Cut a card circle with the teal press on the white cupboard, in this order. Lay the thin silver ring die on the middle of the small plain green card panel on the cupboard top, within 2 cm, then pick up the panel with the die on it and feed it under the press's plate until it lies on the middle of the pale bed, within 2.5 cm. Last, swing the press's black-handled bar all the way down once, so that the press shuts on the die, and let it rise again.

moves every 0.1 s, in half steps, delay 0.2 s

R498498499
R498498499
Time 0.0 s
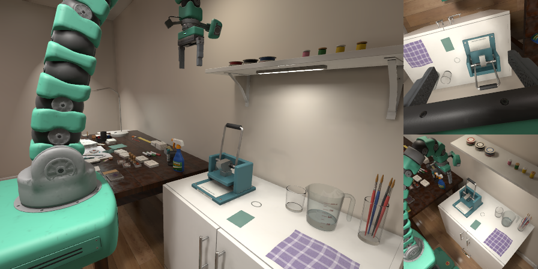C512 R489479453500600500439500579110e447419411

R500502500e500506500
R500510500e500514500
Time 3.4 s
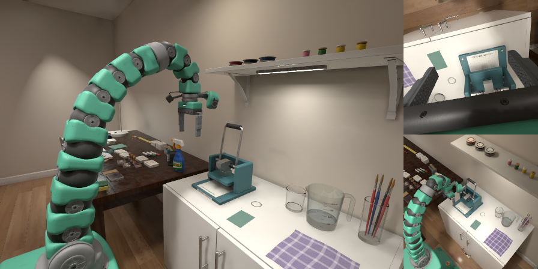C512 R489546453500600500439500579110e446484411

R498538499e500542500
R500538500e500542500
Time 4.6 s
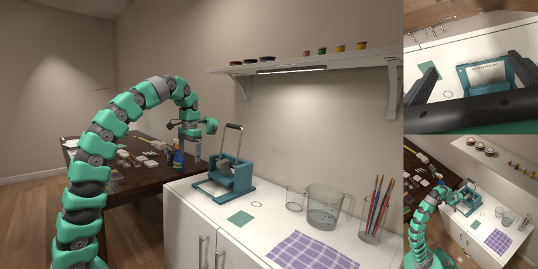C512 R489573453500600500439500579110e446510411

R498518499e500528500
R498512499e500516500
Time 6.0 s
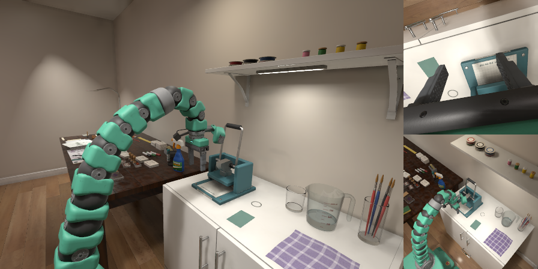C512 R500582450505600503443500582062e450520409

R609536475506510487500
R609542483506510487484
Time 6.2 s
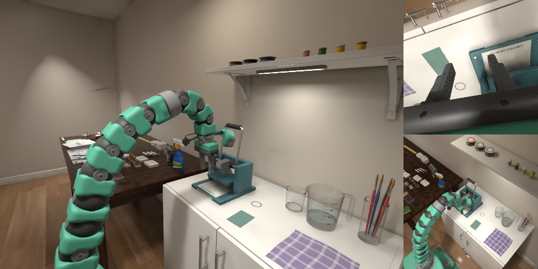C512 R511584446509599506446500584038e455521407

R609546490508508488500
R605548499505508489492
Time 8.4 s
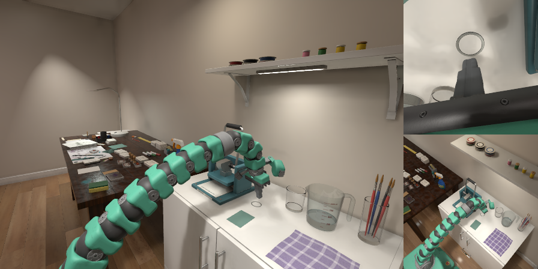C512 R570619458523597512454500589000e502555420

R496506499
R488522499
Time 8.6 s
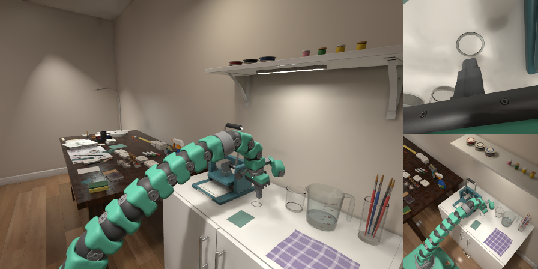C512 R570619458523597512454500589000e502555420

R488534499
R493536500
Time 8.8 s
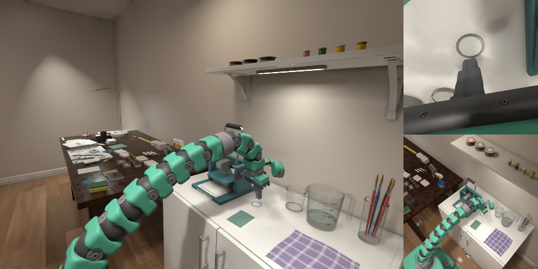C512 R569620458523597512454500589000e502555420

R497528491
R503508475500500500500
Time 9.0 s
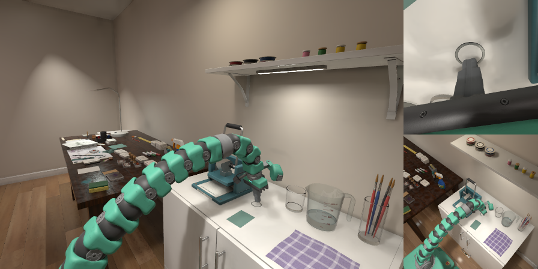C512 R568625458523597512454500589000e501555420

R504504452498498503500
R506504431497496505500
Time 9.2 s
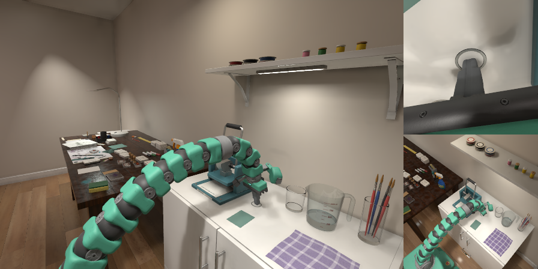C512 R568627457523596512454500589000e500555420

R506506417494494505500
R507506412494494505500
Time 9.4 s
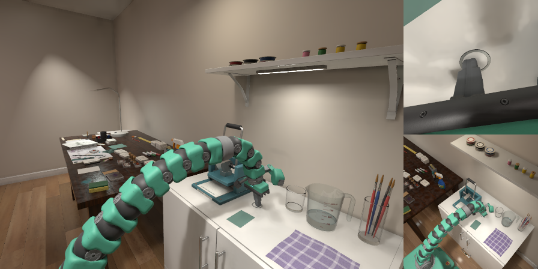C512 R568627452522597512453499588000e501554417

R505506411495494507500
R503506407495494507500
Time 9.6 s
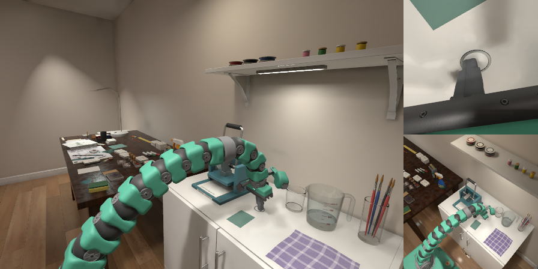C512 R568627444520597511451500587000e501553412

R492506409495494507500
R476506415493494507500
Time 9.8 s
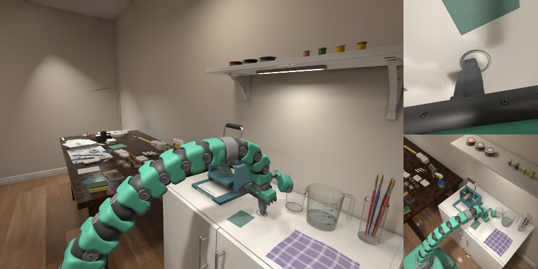C512 R569627436517598511449499586000e502552407

R458506420489496509500
R444506430489496509500
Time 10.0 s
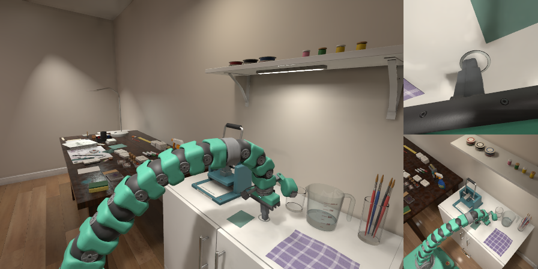C512 R567627428515598511447498585000e502551400

R433506439492496509500
R427506440492496512500
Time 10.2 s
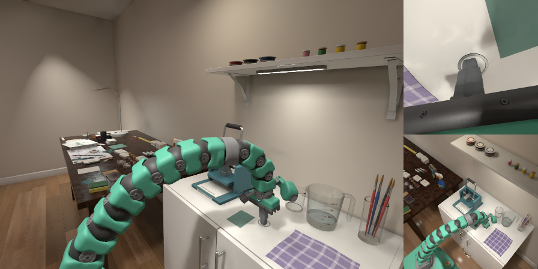C512 R563627421512599508446500584000e500548396

R426506445492494512500
R426506445492494512500
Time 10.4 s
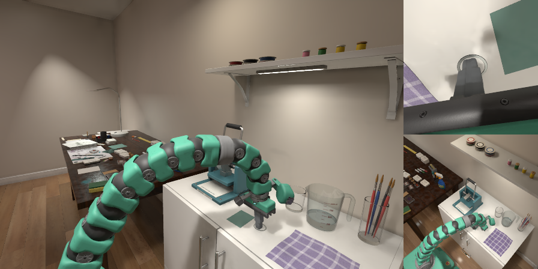C512 R556627415511599507444500583000e496545392

R427506447492496512500
R432506451492496512500
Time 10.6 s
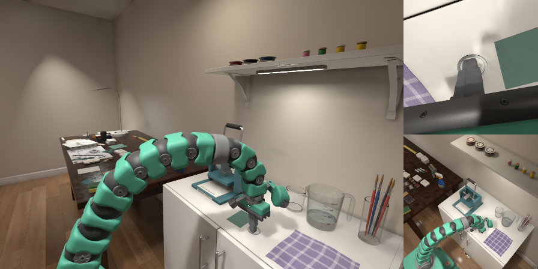C512 R549627410508600505442500582000e491542389

R442506458494496508500
R457506468495498507500
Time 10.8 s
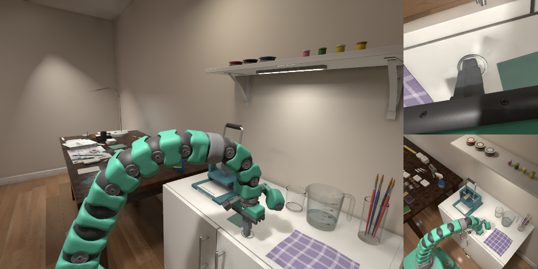C512 R542627405504600502441500581000e487539386

R473506479
R485506487497500505500
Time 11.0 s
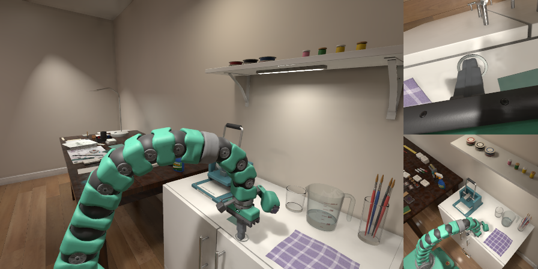C512 R537627402503600502440500580000e483538383

hold
hold
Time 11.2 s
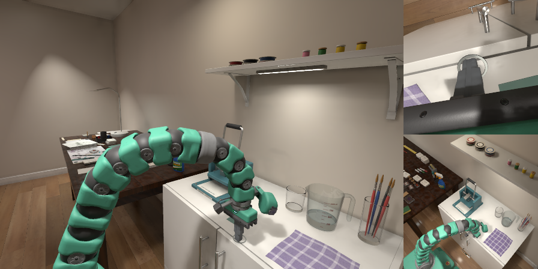C512 R535627400502600501440500580000e481537382

R492504494
R487504491
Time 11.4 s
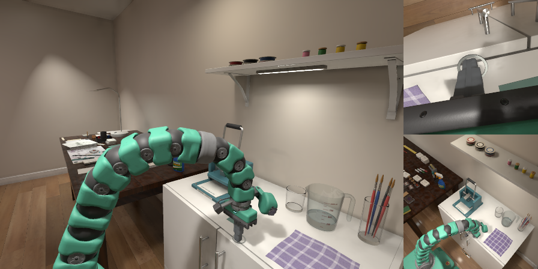C512 R535627400501600501440500580000e481537382

R485502490
R486500488499498502500
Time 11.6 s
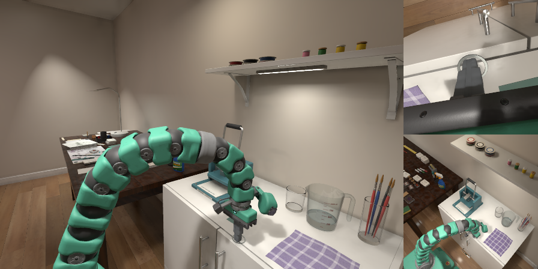C512 R535627399501600500440500580000e481537382

R487490491
R490480493499500502540
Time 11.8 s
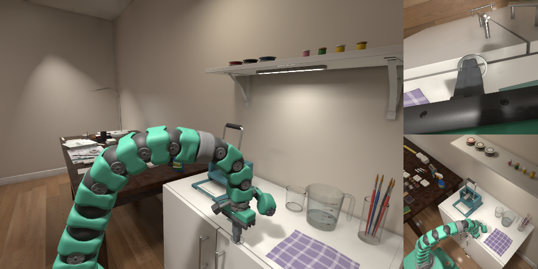C512 R533627398501600500440500580000e480536381

R495482497499500502540
R498492499500500500540
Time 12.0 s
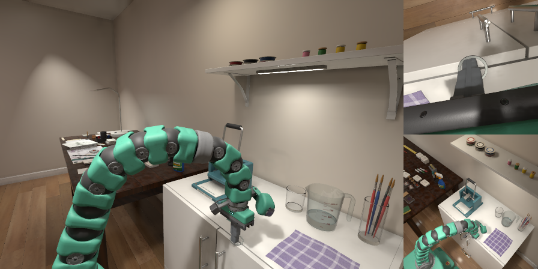C512 R532626398501600500439500580000e479536380

R500498500500500500540
R500498500500500500529
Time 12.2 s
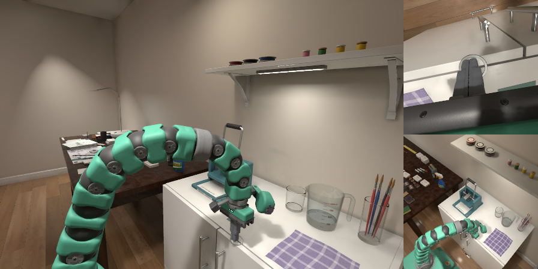C512 R532625397500600500439500580015e478535380

hold
R498498499
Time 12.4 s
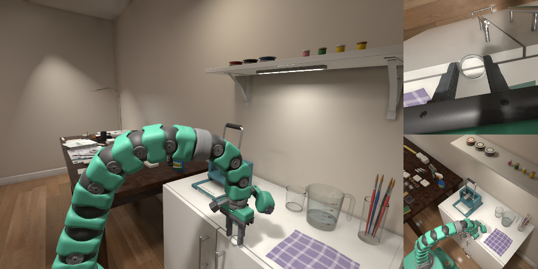C512 R532625397501600500440500580054e478535380

R498506499
R498516499
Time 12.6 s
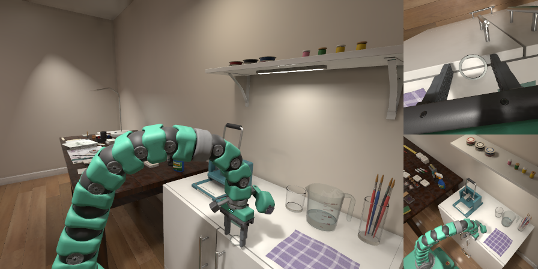C512 R532625397500600500440500580059e478535380

R500514500
R503506499
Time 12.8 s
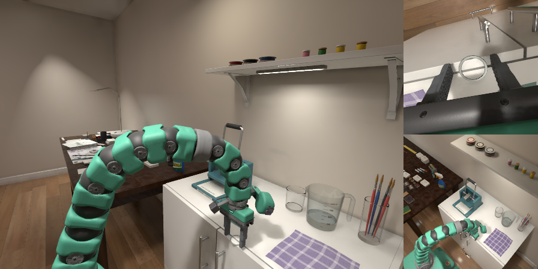C512 R531626397500600500439500580059e478535380

R503500499500500500500
R500500500500500500485
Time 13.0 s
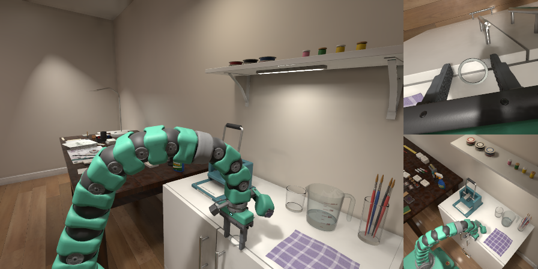C512 R531628397500600500439500580059e479536380

hold
hold
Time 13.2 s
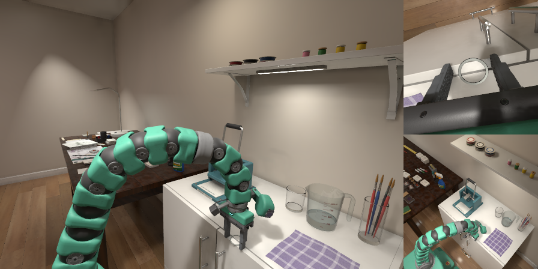C512 R532628397500600500440500580059e479536380

hold
R501490503
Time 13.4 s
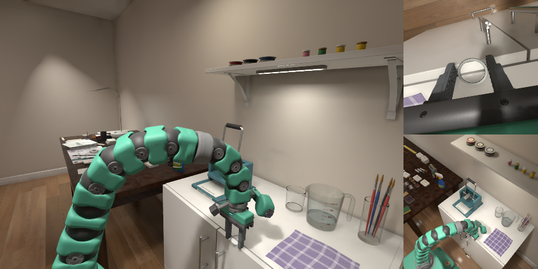C512 R532628397500600500440500580047e479536380

R502474504500500500497
R505464521500498500500
R514470551500496500500
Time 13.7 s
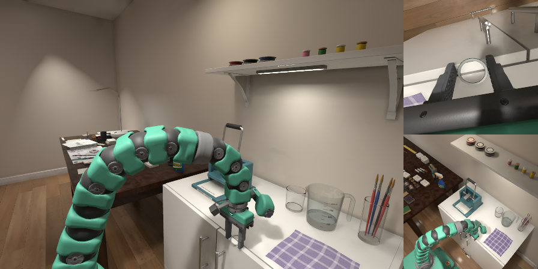C512 R532627397500600500440500580047e479536380

R520486574499494502500
R527494584500494500500
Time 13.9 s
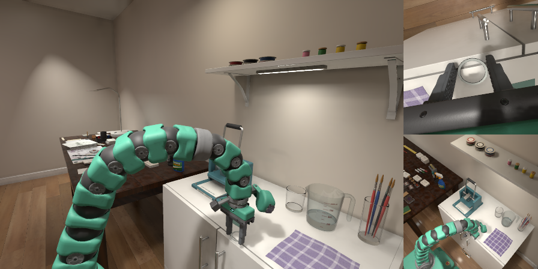C512 R532623399501600500439500579047e479534381

R526498586502494501500
R524500585502494501500
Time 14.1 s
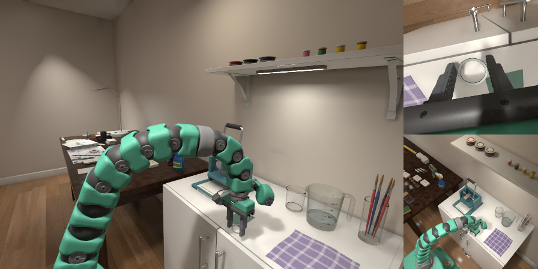C512 R535622407500600499437501578047e481535387

R522500571501494498500
R515500552
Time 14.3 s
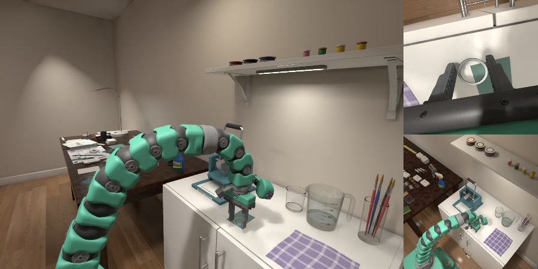C512 R537622416499600499436500577047e484537394

R508500530501498498500
R502498511
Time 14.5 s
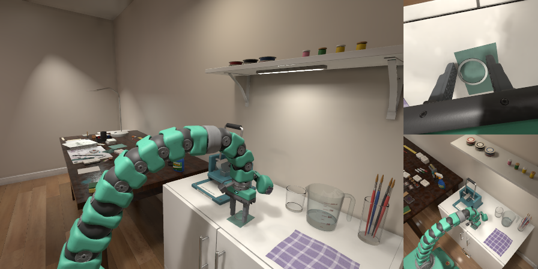C512 R540622424500600499434500575047e487540400

hold
hold
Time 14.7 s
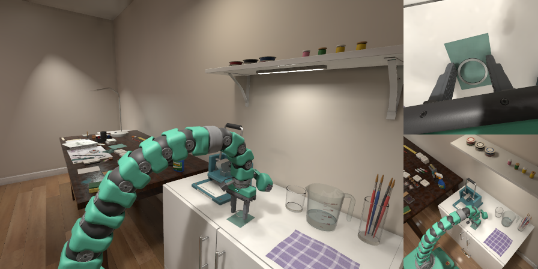C512 R541622428500600499433500575047e488541403

hold
R498508496
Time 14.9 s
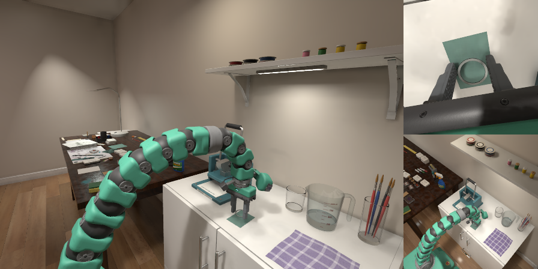C512 R541622428500600500433500574047e488541403

R495518494
R495520494
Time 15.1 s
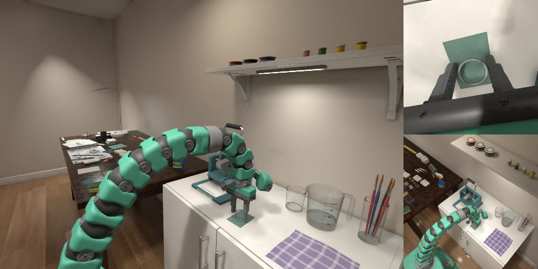C512 R541622428500600500433500574047e488541403

R497514493500498500509
R499508494
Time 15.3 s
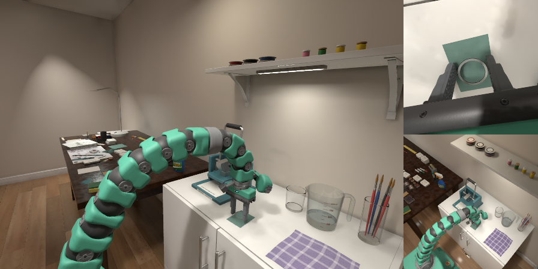C512 R540624428500600500433500574047e488541403

hold
hold
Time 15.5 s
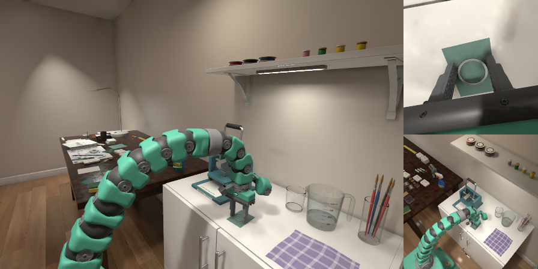C512 R540626427500600500433500574047e488542402

R500494500
R502482504501500498500
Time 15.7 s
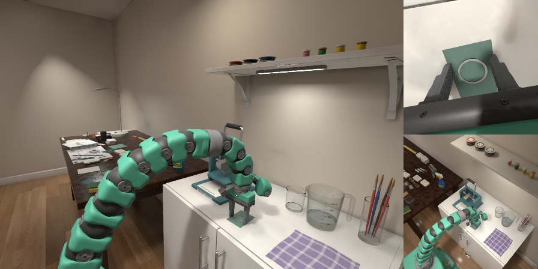C512 R540627427500600500433500574056e488542402

R510472510502500497479
R531478529506500495500
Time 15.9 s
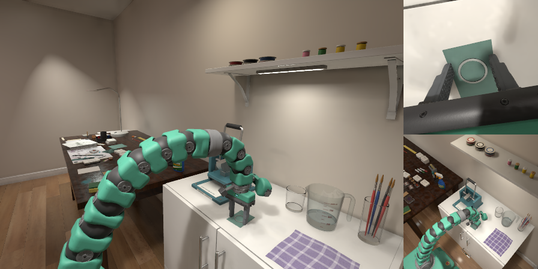C512 R540627427500600500433500574056e488542402

R552492548508500491466
R563502557511500488500
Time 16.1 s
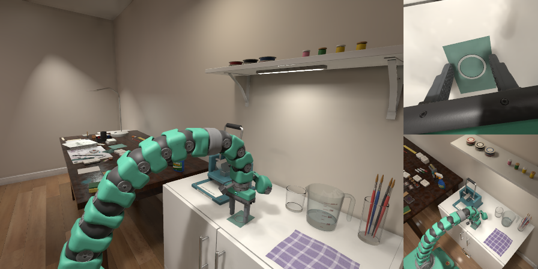C512 R541624428501600500433500574051e488541402

R561506556512500486497
R542518538508500491500
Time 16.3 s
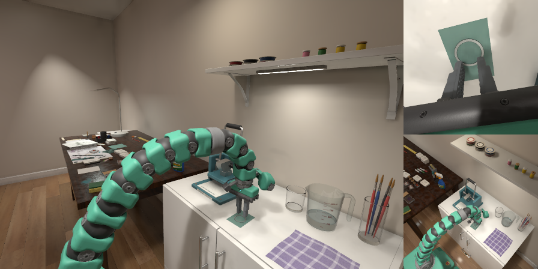C512 R546623433504600503433500574017e491543404

R519524518
R500518500
